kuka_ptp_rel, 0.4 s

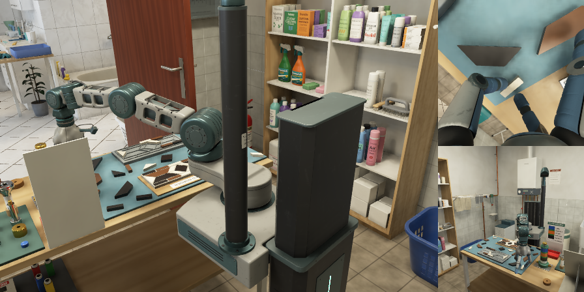R joints -4 -21 67 33 4 78 -71, 727 241 890, 3 0 -100, -5 100 0, 22, tips 0 -21 158, 124 0 138, 0 20 158, -124 0 138. Torso joints 586. Base. Camera -563 653 1510, 68 -60 -42, -67 -74 -3

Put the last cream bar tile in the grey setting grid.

PTP_REL {A1 0.77, A2 -0.97, A3 0.39, A4 1.23, A5 -0.44, A6 -1.63, A7 0.65}
GRIP(11.2)
SET_thumb({thumb_x 0.0, thumb_y 6.3, thumb_z -0.2})
SET_middle({middle_x 0.0, middle_y -5.4, middle_z -0.5})
